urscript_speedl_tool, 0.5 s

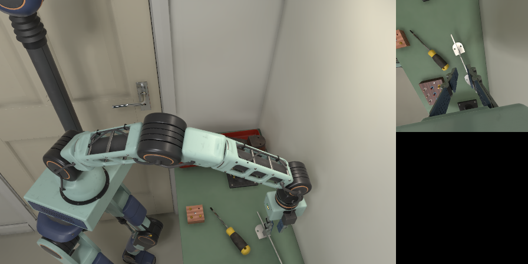R 238 966 434, 0 100 0, 99 0 16, 27. Base. Camera 1891, 0 76 65, 100 0 0

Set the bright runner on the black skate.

speedl(in_tool([-0.086, 0.019, 0.115, 0.00, -0.01, -0.26]), a=5)
rq_move(205)
set_base([0.000, 0.000, 0.000])
